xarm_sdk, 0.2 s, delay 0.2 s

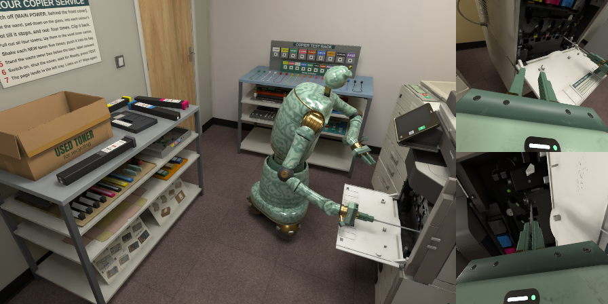R 551 -452 598, 100 1 -2, -2 1 -100, 4. L 529 -9 675, 73 -59 -35, -63 -78 0, 28. Base. Camera 330 -1739 1629, -36 79 -50, 91 41 0
right.set_servo_cartesian([551.5, -452.4, 598.5, -91.2, 0.3, -89.4])
right.set_gripper_position(29)
left.set_servo_cartesian([529.0, -8.5, 675.1, 179.7, -69.5, -38.8])
left.set_gripper_position(214)
base.move(0.0, 0.0, 0.0)

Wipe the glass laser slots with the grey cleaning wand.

right.set_servo_cartesian([509.6, -452.6, 596.4, -93.3, 0.3, -89.3])
right.set_gripper_position(0)
left.set_servo_cartesian([529.0, -8.7, 674.8, 179.7, -69.5, -38.8])
